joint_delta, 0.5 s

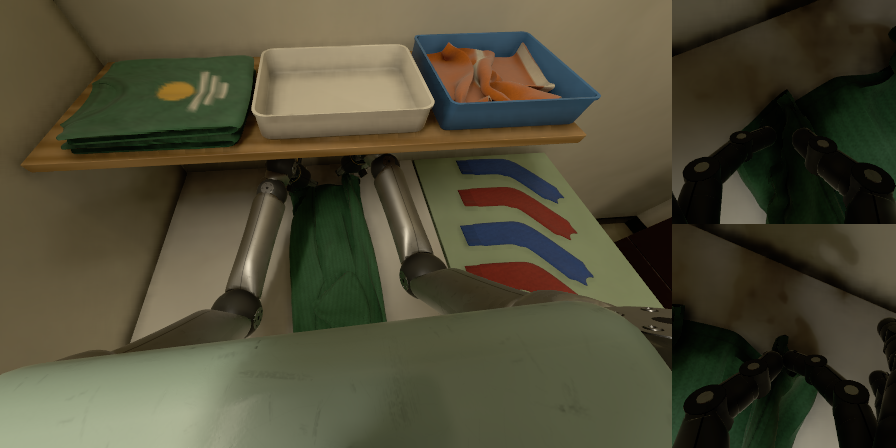R joints 28 -3 -6 77 -21 -75 91, 719 -112 832, 48 15 -87, 43 -90 8, 0, tips 0 -10 145, 23 78 145, 0 6 148, -23 77 145. L joints 22 -7 -14 83 -5 -74 82, 687 40 824, 50 -19 -85, -46 -89 -7, 11, tips 0 16 145, 23 -102 129, 0 -14 147, -23 -102 130. Torso joints 746. Base. Head -6 59. Camera 123 -8 1457, 51 -6 -86, -11 -99 0

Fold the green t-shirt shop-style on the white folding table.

R506502457463533535508501t500533478i500500500m500452459r500500500 L478499571545461475465501t500500500i500500500m500500500r500499499 B500500500
